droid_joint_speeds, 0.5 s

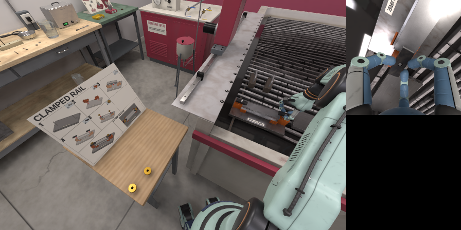R joints 55 49 64 13 63 -19, 371 -508 925, 7 6 -100, 75 -66 1, 25, tips 0 -26 133, 14 11 131, -14 11 131. Torso joints 269. Base. Head -12 52. Camera 46 195 1512, 60 -13 -79, -21 -98 0

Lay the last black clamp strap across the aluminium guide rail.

[-0.01, 0.03, 0.00, 0.00, -0.03, 0.00, 0.93, 0.000, 0.000, 0.000, 0.000, 0.000, 0.000, 0.000, 0.000, 0.000, 0.000, 0.000, 0.000, 0.000, 0.00, 0.00]
